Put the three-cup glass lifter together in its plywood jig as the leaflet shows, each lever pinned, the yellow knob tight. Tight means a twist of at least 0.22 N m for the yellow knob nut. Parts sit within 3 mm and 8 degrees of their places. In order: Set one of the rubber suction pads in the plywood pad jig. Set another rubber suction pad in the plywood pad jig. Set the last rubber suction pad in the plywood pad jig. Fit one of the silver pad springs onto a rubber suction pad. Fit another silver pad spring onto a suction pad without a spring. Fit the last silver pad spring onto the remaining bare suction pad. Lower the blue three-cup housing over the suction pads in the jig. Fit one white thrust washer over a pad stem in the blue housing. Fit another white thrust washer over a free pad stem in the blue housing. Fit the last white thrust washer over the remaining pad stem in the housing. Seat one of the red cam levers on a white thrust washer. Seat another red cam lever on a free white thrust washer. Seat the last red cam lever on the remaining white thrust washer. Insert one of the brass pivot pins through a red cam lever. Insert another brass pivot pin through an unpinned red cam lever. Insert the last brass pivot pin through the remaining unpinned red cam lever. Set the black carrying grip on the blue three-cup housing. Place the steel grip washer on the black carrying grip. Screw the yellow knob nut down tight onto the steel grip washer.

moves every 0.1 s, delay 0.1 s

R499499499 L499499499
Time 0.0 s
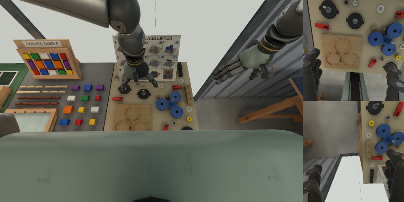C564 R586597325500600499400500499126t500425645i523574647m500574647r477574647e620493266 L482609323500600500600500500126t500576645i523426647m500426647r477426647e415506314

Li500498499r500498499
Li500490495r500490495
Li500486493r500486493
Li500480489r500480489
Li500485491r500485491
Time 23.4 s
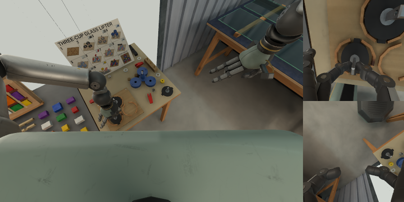C564 R585597325500600499400500499045t500468629i523601631m500531630r477601631e621493266 L439666304493600494582509557003t500512644i523419644m500490646r477411640e382555305

Lt500501500m500499500
Lt500502500
Lt500504500m500496500
Lt500505500
Lt500503500
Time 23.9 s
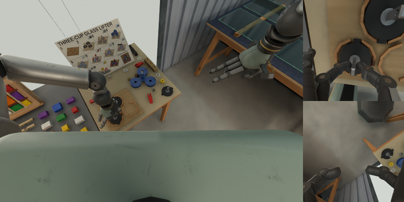C564 R585597325500600499400500499045t500468629i523601631m500531630r477601631e621493266 L439666304493600494582509557007t500514644i523419644m500489646r477411640e382555305

Li500490494m500497500r500493495
L500492500i500484490r500494496
L501477500t500501501i500483489m500498501r500490492
L509469504500495499500t500504501m500496501r500492493
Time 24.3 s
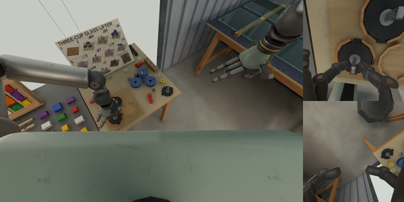C564 R585597325500600499400500499045t500468629i523601631m500531630r477601631e621493266 L439663304493600494582509557014t500517644i523407637m500485646r477406637e382554305

L523472512499488499500i500495495e516483514
L535478519499482499500i500496496r500495496
L542480524499478499500
L544482526499476499500i500498498
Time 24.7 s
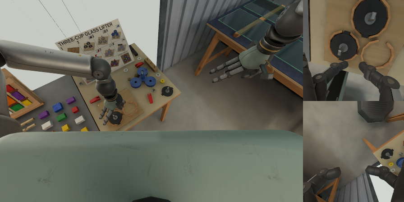C564 R585597325500600499400500499045t500468629i523601631m500531630r477601631e621493266 L450653311496600492568509572021t500520645i523403634m500481647r477398630e387548310

L545486526499476499500
L546491525499476499500
L546496525500476498500i500496497e537502517
L546498526500475498500e539496516
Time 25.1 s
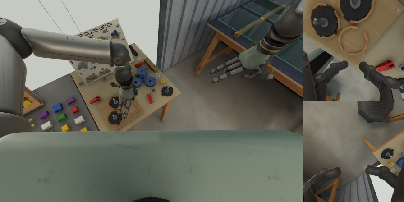C564 R585597325500600499400500499045t500468629i523601631m500531630r477601631e621493266 L470647322500599490538510592021t500520645i523405635m500481647r477397629e401547318

L545498526500475498500i500495496e539497514
L545499526500475498500i500496496e537504510
L545500526501476498500i500496497e539508509
L545501526501476498500
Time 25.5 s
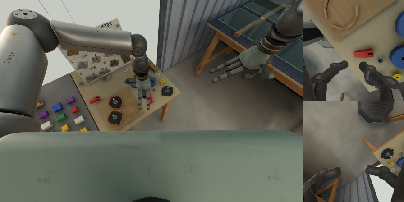C564 R585597325500600499400500499045t500468629i523601631m500531630r477601631e620493265 L490647334506599490501510600021t500520645i523400632m500481647r477397629e418547324

L545502526501475498500
L544505525501475499500
L545507525501475499500
L542510523502477498500
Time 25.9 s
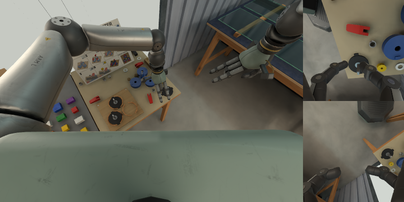C564 R585597324500600499400500499045t500468629i523601631m500531630r477601631e620493265 L511649346511599494464510593021t500521645i523398629m500481647r477398629e436552325

L535513520502481499500
L525515514501486499500
L512517507501493499500
L503515502
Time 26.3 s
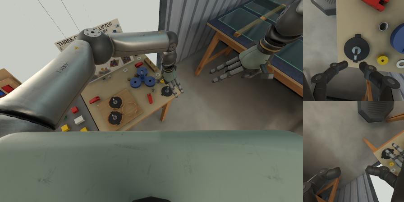C564 R585597324500600499400500499045t500468629i523601631m500531630r477601631e620493265 L525655354513599498442510581021t500521645i523397629m500481647r477398629e453558323

L499508499501500500500
hold
hold
hold
hold
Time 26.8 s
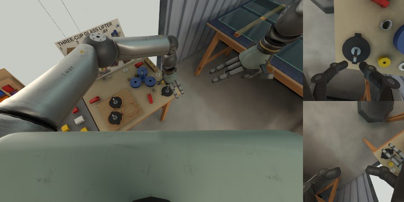C564 R585597324500600499400500499045t500468629i523601631m500531630r477601631e620493265 L526659354513599498441509580021t500521645i523397629m500481647r477398629e456561322

hold
L497498499
hold
hold
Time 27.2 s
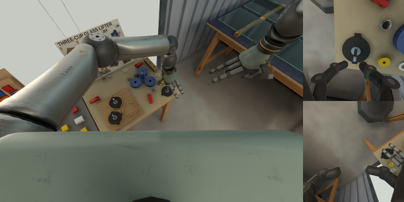C564 R585597324500600499400500499045t500468629i523601631m500531630r477601631e620493265 L525658354513599499441509580021t500521645i523397629m500481647r477398629e455560322

hold
L499510498500502500500
L499520498500504500500
L499522498501504500500
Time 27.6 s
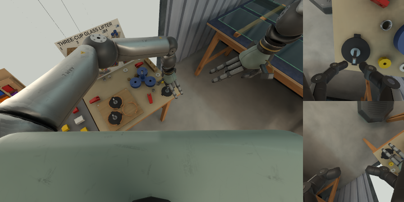C564 R585597324500600499400500499045t500468629i523601631m500531630r477601631e620493265 L525662354513599498443509582021t500521645i523397629m500481647r477398629e456561322

L498516498t500498500m500502500
L499509498t500494500m500506500
hold
Lt500494500m500506500
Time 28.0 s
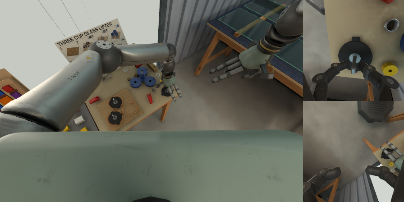C564 R585597324500600499400500499045t500468629i523601631m500531630r477601631e620493265 L525668354513599499445508583016t500518645i523397629m500484647r477398629e458565320

Lt500494500m500506500
Lt500494500m500506500
Lt500499500m500506500
Lt500498499m500503499
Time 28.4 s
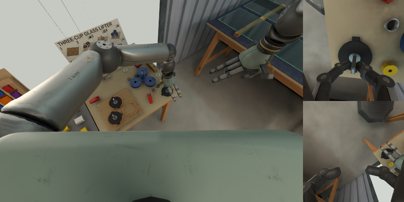C564 R585597324500600499400500499045t500468629i523601631m500531630r477601631e620493265 L525668354513599499445508583005t500513646i523397629m500490648r477398629e458565320

Lt500494497i500502502m500509495r500501501
Lt500490496i500506505m500513493r500505504
L498498499t500489495m500515493r500508506
L498493498i500506505
L496488497500498500500i500506505r500506505
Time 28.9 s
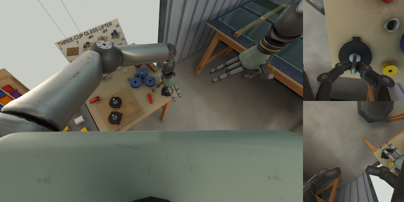C564 R585597324500600499400500499045t500468629i523601631m500531630r477601631e620493265 L525668354513599499445508583003t500512645i523402633m500491646r477402633e457565320

L487486492500491500500i500506505r500507504
L477485486500484499500i500507505r500507504
L465485481500477499500r500507504e453498507
L458485477499472500500r500507504
